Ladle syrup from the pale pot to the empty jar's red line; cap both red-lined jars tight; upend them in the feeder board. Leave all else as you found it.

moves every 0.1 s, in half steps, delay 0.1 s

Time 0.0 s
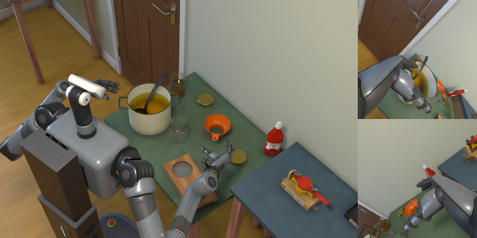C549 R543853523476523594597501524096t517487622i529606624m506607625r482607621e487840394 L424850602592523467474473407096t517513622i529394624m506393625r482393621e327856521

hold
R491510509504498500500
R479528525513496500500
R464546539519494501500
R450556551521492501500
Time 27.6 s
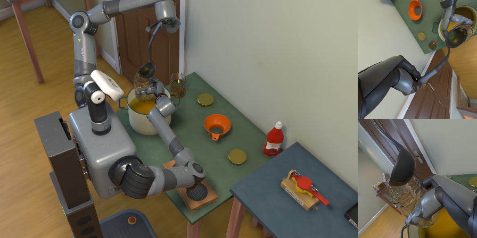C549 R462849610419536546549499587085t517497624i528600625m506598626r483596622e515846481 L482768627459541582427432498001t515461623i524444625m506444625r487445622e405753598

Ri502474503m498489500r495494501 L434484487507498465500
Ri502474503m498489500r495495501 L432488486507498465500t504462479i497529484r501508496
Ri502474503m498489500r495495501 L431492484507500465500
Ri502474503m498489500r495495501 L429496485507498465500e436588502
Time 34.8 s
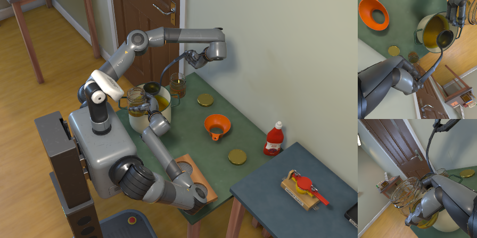C549 R456849584418535546549500587085t517497624i528600625m506598626r483596622e516856459 L513811631438513577492401510001t519462624i524443626m506446624r487450619e460771593

Ri503474503m497489500r495495501 L503398501498500505500
Ri503474503m497489500r495495500 L503416501498500505500
Ri503474503m497489500r495495500 L503446501t502462479m500506497r500501500
Ri503474503m497489500r495495500 L502478499
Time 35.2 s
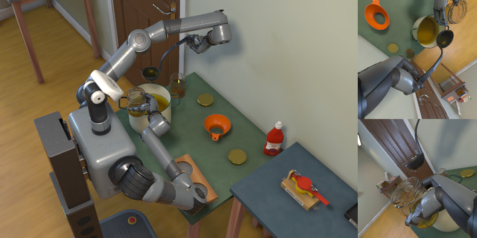C549 R455849584418535546549500587085t517497624i528600625m506598626r483596622e516856459 L514790632438512577496401512001t519462624i524443626m506446624r487450619e463764586

Ri503474503m497489500r495494501 L500496500
Ri504474503m497489500r495494501
Ri504474503m497489500r495494501 Lt502462479m500505497r500502499
Ri504474503m497489500r495494501
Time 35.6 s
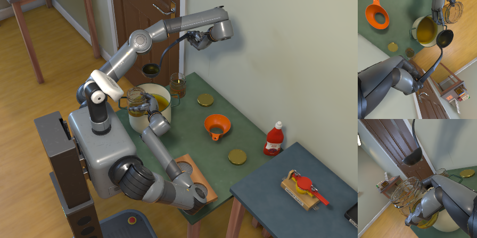C549 R455849584418535546549500587085t517497624i528600625m506598626r483596622e516856459 L515787632437512577496401512001t518462624i524443626m506446624r487450619e464764584

Rt503541499i504474503m497489500r495495501
Ri504474503m497489500r495495501
Ri504474503m497489500r495495501
R500498500i504474503m497489500r495495501
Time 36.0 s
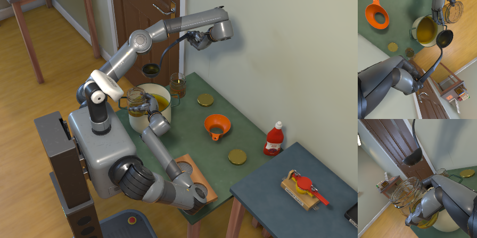C549 R455849584418535546549500587085t516497624i528599625m506598626r483597622e516856459 L515787632438512577496401512001t518462624i524443626m506446624r487451619e464764585

R503498514i504474502m497489500r495495501 L494498497501498502500t501462479m500505498
R509498534i504474502m497489500r495495500 L491496496503498501500
R514498553i504475502m497489500r495495500 L487496496504498500500e488486502
R517498568t505541499i504477503m497489500r495495501 L485496497504498500500e483484502
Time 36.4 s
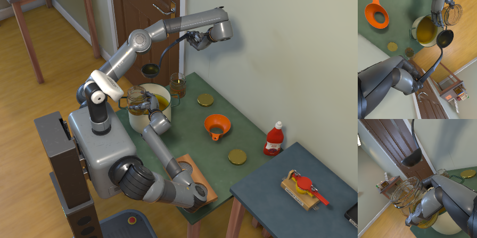C549 R456849587418535546549500587084t516497624i528598625m506598626r483597622e516855462 L514787631437511577496401510001t518462623i524443626m506446624r487450619e463763585

R517500572501502497500i504477503m497489500r495494501 L484494495506496499500
R519498571i504476503m497489500r495494501 L483494493505496497500
R517498563i504475503m497489500r495495501 L480486492505498493500
R513498552i504475503m497489500r495495501 L475478491504500487500t500463480i497532482
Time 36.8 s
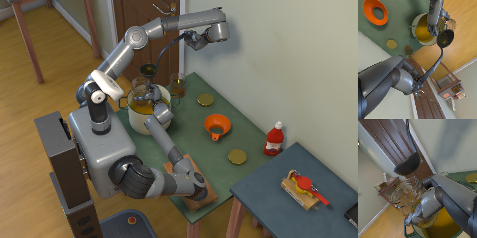C549 R460850602419535546549500587085t517498624i528599625m506598626r483597622e516850474 L511787631435509576493400505001t518462623i524443626m506446624r487450619e459760586

R509498529t502547496i498474502m500490499r500497500 L468468490505500479500
R503496510 L461460491505502470500
L456458489507502465500
L453460488507504465500
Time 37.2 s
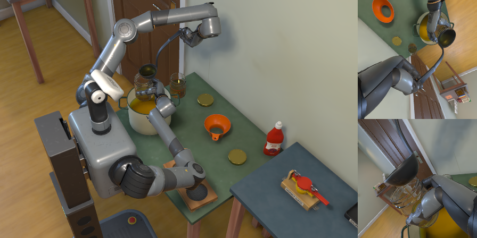C549 R462850610419535546549500587084t514499624i528599625m506599626r483598622e515847480 L504781629438515577477403501001t517462623i524443626m506446624r487450619e447754590

L454462490507504465500
L452464491507504465500
L450466490507502465500
L447468489507502465500i497531483r500505498
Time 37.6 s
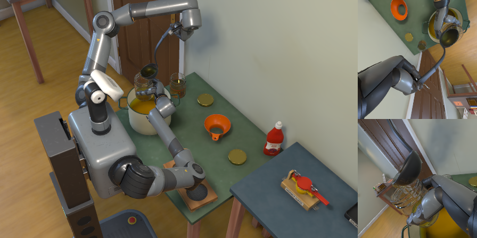C549 R462849610419535547550500587084t513499624i528599625m506600626r483599621e515847480 L495774627446527580451413497001t517462623i524443625m506446624r487449619e428750595

L446470488507502462500
L443474487508502464500
L439478487508502464500
L437482488508502464500
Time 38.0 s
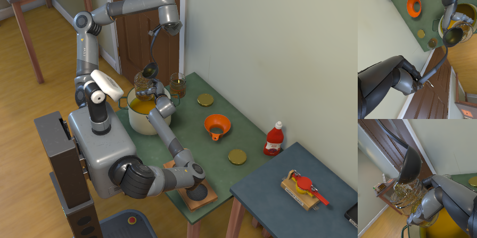C549 R462849610419535547550500587084t513499624i528599625m506600626r483599621e515847480 L483768625456536583429430492001t516462623i524444625m506445624r487448620e408754599

L434484487508502464500i497530483r501507496
L434486485508500464500
L431490484507500462500
L431496484506500463500
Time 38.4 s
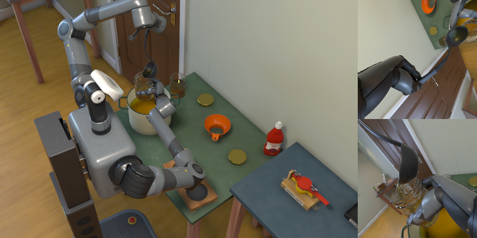C549 R462850610419535547550500587084t513499624i528599625m506600625r483599621e515847480 L470765623468540586412453489001t515462623i524445625m506445625r487446620e390766602

L429500485507500465500
L427504486508500464500e429592481
L434506487506500468500t504463480i497528484
L444506488505498475500
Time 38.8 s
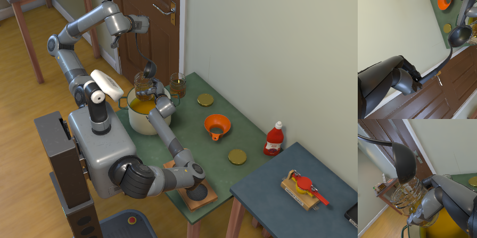C549 R462850610419535547550500587084t513499624i528599625m506600625r483599621e515847480 L455766620480543588403480488001t515462623i524445625m506445625r487445620e375786601

L466504491503498485500
hold
L501500497499500498500
hold
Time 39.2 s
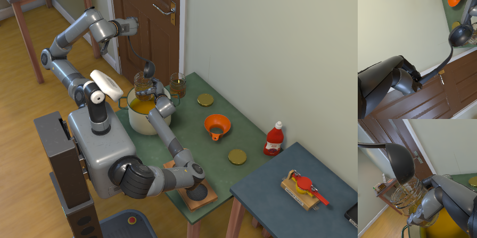C549 R462849610419535547550500587084t513499624i528599625m506600625r483599621e515847480 L447767618485542589401493487001t515463623i524446625m506445625r487445620e368796597

Lt505462480m500506497r501510495
hold
hold
L500498500
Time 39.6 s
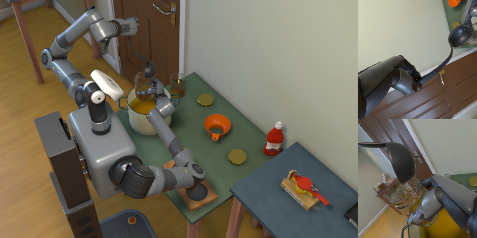C549 R462849610419535547550500587084t513499624i528599625m506600625r483599621e515847480 L447767618485543589401493487001t515463624i524446625m506445625r487445620e369796597

L500498500501500497500
hold
hold
L501498497500500500500
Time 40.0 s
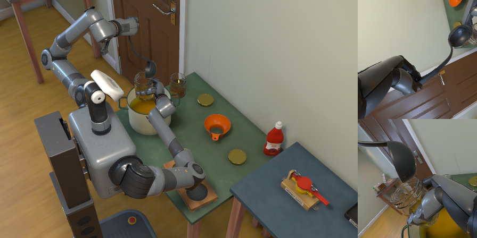C549 R462850610419535547550500587084t513499624i528599625m506600625r483599621e515847480 L447767619485543589401494487001t515463624i524446625m506445625r487445620e368797597

hold
hold
R499498498498500501500 L522496502498500510500t506462480i498527485r501511494
L544492506495498521500
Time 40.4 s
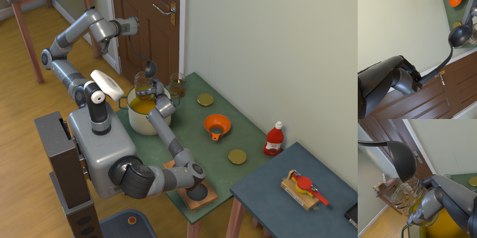C549 R462849610419535547550500587084t513499624i528599625m506600625r483599621e515847480 L447767619485543589401494487001t515463624i524446625m506445625r487445620e368796597

R499496494497498504500 L566490510495498530500
R499496485 L581488512495498534500
R492496468497500504500 L585488512494498537500
R488496452 L582488511494498537500
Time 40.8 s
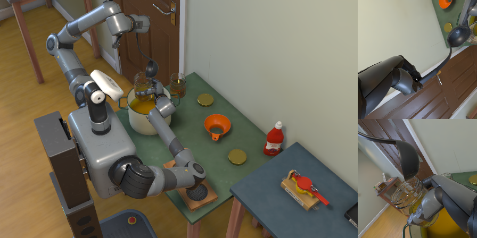C549 R461849609418535545549502587084t513499624i528599625m506600625r483599621e516847480 L460765621476542587405473486001t516463624i524445625m506445624r487446620e379778602

R485496440 L576500508496496536500
R484496434e510518450 L572514503499496537500e586438496
R482498431 L563538499501496536500
R483498432 L551558494502494530500
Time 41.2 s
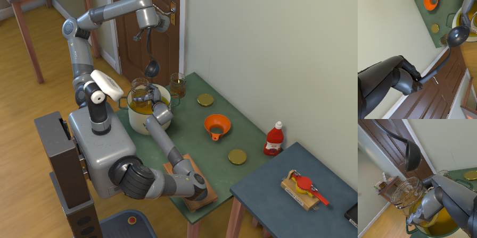C549 R458849597418534546550504587084t513499624i528599625m506600625r483599621e516852470 L476765623462537585416447485001t516463624i524445625m506445624r487446619e399762603

R485498440 L537580492503496523500
R488498455 L526594493504498516500
R492498475 L516604496502498512500
L512608498502500508500e524510508
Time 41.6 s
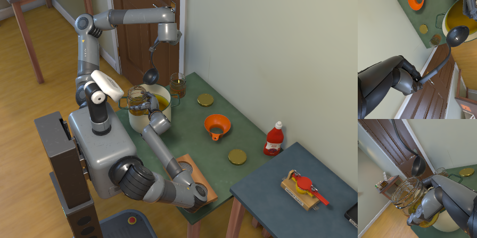C549 R456849584418534546550503587084t513499624i528599625m506600625r483599621e516856460 L485781622453527584428433481001t516463624i524445625m506445624r487447619e411759603

L514610497502500508500
L515610494500500509500
L516610492500500509500
L514608493501500506500
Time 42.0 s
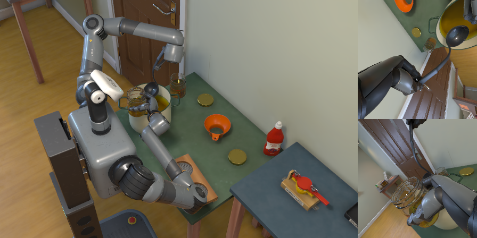C549 R455849584418534545549503587084t513499624i528599625m506600625r483599621e516856459 L489804622450522584434428479001t516463624i524445625m506445624r487447619e418762605

L516604496502502504500e549518504
R499498498 L515596499502504504500e547518500
L516588501503506501500t506462480m500505498e542522503
L517576502504506498500
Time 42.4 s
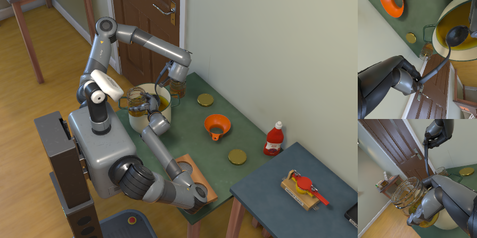C549 R455849584418534545549503587084t513499624i528599625m506600625r483599621e516856459 L492827621449518584437426478001t516463624i524445625m506445624r487447619e429766606

L510554502501504497500
L502530499e505522509
L497504499496500502500
L497484499495496507500
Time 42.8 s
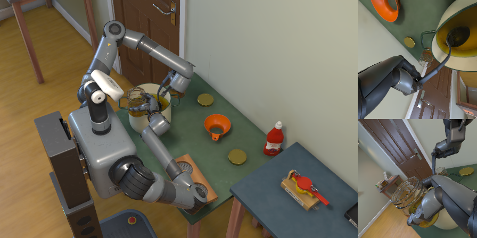C549 R455849583418534545549503587084t513499624i528599625m506600625r483599621e516856459 L495839622452516586436427478001t516463624i524445625m506445625r487447619e435771607

L504466503491494514500
L509456504489494517500
L510450506490494516500
L505448506494494514500
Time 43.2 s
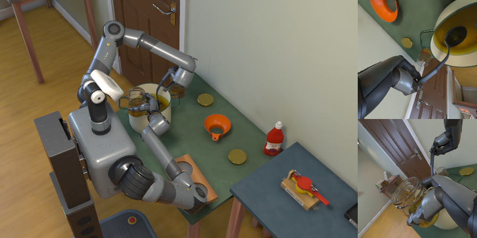C549 R455849583418534545549503587084t513499624i528599625m506600625r483599621e516856459 L495833622447518583443420481001t516463624i524445625m506445624r487448619e435770607

L504454503496496509500
L504462500497498506500
L509468504497498511500
L518470509495498516500
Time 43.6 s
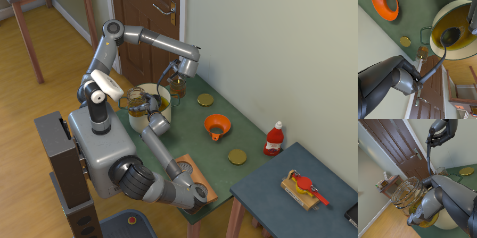C549 R455849583418534545549503587084t513499624i528599625m506600625r483599621e516856459 L496824623444518581449415483001t517463624i524445625m506446624r487450618e435768606

L532470513491498523500
L541464517488498529500
L542456516486498530500
L537446515488498529500e551486464
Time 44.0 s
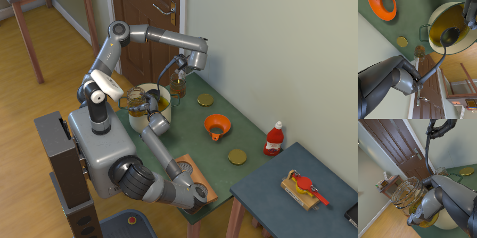C549 R455849583418534545549503587084t513499624i528599625m506600625r483599621e516856459 L502817626440514579463408489001t517463624i524444625m506446624r487450618e443768603

L523426510492498520500e536462456
L512406505497500511500e516450458
L503394501e502446461
L500394500501500502500e499454464
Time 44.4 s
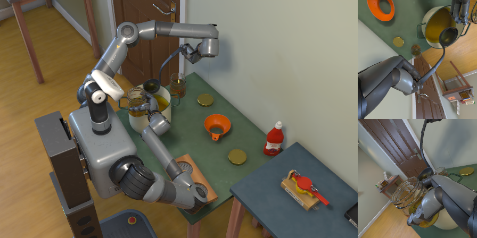C549 R455849584418534545549504587084t513499624i528599625m506600625r483599621e516856459 L508802629438511578477403495001t517463624i524444625m506446624r487451617e450762595

L500404500
L500426500
L500458500
hold
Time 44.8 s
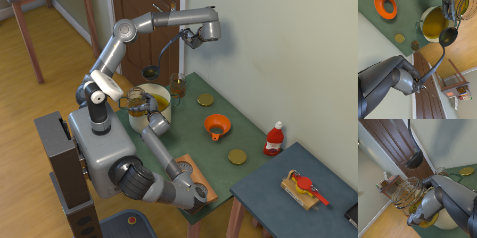C549 R455849583418534545549503587084t513499624i528599625m506600625r483599621e516856459 L508782629438511578477403495001t517463624i524444625m506446624r487451617e450754589

L499498498
hold
L499498498499500503500
hold
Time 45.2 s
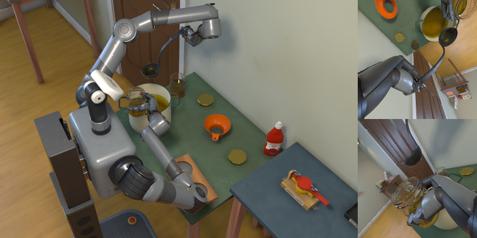C549 R455849583418534545549503587084t513499624i528599625m506600625r483599621e516856459 L508780629438511578477403495001t517463624i524444625m506446624r487451617e450754588

hold
hold
hold
Lt503462480i497529484m500503499
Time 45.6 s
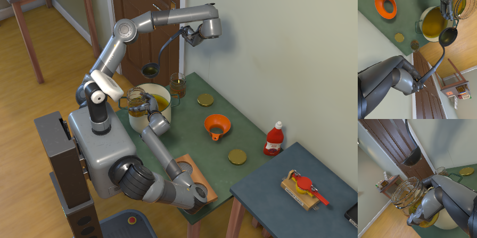C549 R455849583418534545549503587084t513499624i528599625m506600625r483599621e516856459 L507780629438511578477403495001t518463624i524444625m506446624r487451617e450754588

hold
hold
R506498520 L502504499500498504500
R511498542 L502510499498498510500
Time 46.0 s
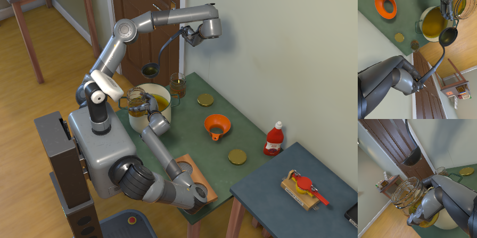C549 R455849583418534545549503587084t513499624i528599625m506600625r483599621e516856459 L508780629438511578477403495001t517463624i524444625m506446624r487451617e450754588

R515498560 L505514502498498513500
R517498568 L506516503498498513500
R519496571 L504516500498498513500
R518496569 L502514499498498513500
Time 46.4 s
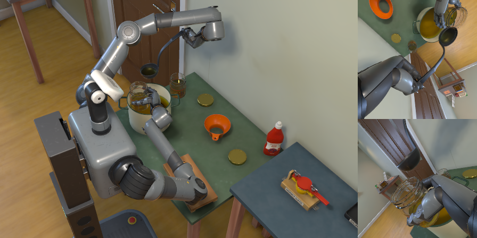C549 R458849595417534545549504587084t513499624i528599625m506600625r483599621e517852469 L509783629436507577484401496001t517463624i524444625m506446624r487451617e454756587

R516496561 L496504497
R512496548 L487492496501500497500
R507496526 L472474494504500482500
R501496506 L460460489505502470500
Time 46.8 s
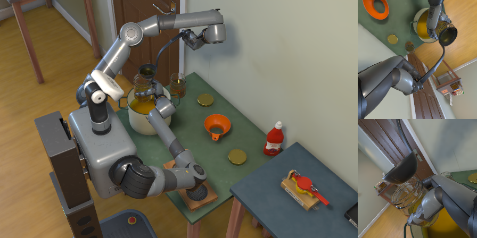C549 R461849609417534545549504587084t513499624i528599625m506600625r483599621e516846480 L508784629435505576488401497001t517463624i524444625m506446624r487451617e454756587

R499496498 L452454487505504466500
L449454488506504463500
L447458489506504463500t502462480r500504498
L449462488507504465500
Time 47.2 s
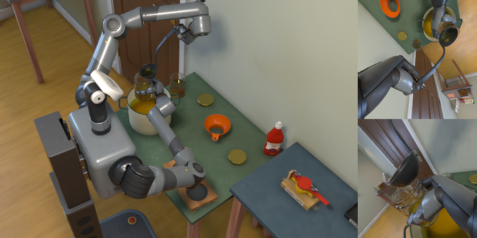C549 R461849610418534545549503587084t513499624i528599625m506600625r483599621e516846481 L499776627440517578464407493001t517463624i524444625m506446624r487451617e437750592

L447466489507502465500
L446468488508502464500
L443472487508504464500
L441476486508504464500
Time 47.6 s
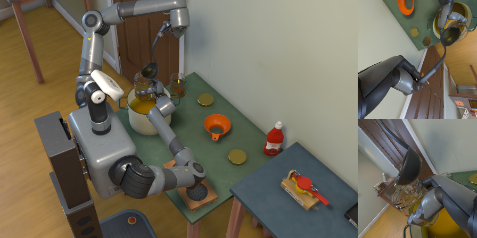C549 R461849610418534545549504587084t513499624i528599625m506600625r483599621e516846481 L488769625448528581440421489001t517463624i524445625m506446624r487450618e417750597

L439480487508502464500
L437482488508502464500
L436484486508502464500
L434488485508500464500
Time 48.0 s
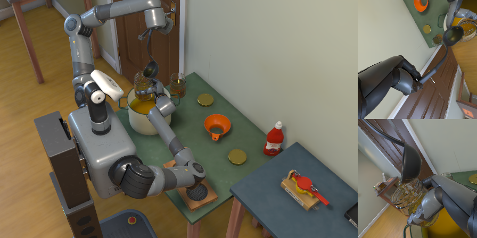C549 R461849610418534545549504587084t513499624i528599625m506600625r483599621e516846481 L475766623459535584420442486001t516463624i524445625m506445625r487449618e398759601

L433494483508500464500
L431498484508500464500
L429502485508500464500e429588494
L429504485509500466500
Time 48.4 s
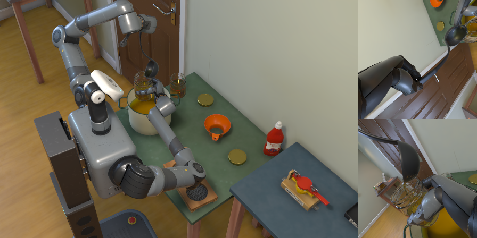C549 R461849610418534545549504587084t513499624i528599625m506600625r483599621e516846481 L461765620470539587407467483001t516463624i524445625m506445625r487447619e383775602

L438506485508500471500
L451504487505500475500e456564476
L474504493
L492502497
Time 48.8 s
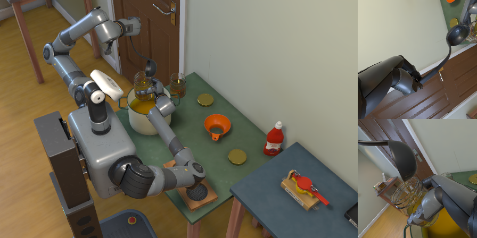C549 R461849610418534545549504587084t512499624i528599625m506600625r483599621e515846481 L448766618480540590402490482001t515463624i524446625m506445625r487447619e370792598

L502500499500500500500
hold
Lt505462480i498527485m500505497r501509495
L498498496
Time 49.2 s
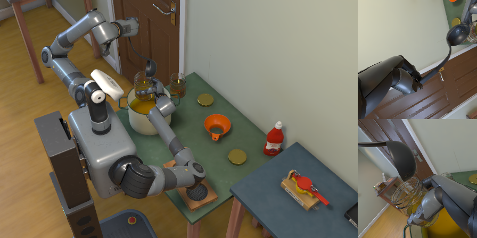C549 R461849610418534545549504587084t512499624i528599625m506600625r483599621e515846481 L447767618480540590402492482001t515463624i524446625m506445625r487447619e369794597

hold
L501498497501500497500
hold
hold
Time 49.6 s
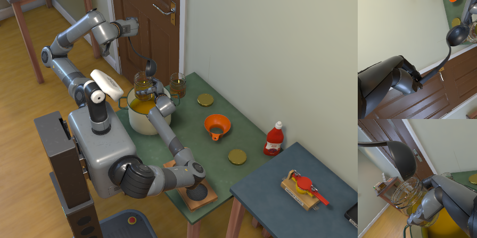C549 R461849610418534545549504587084t512499624i528599625m506600625r483599621e515846481 L447767617480540590402492482001t515463624i524445625m506445624r487447619e369794597

hold
hold
hold
hold
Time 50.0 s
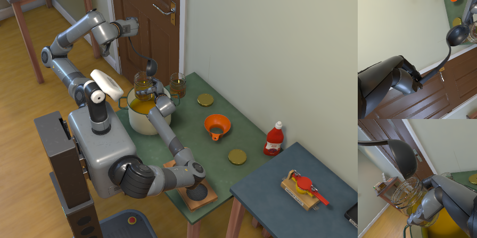C549 R461849610418534545549504587084t512499624i528599625m506600625r483599621e515846481 L447767617480540590402493482001t515463624i524445625m506445624r487447619e369794597

hold
hold
L520496503498498510500
R501498497 L542494507495498521500
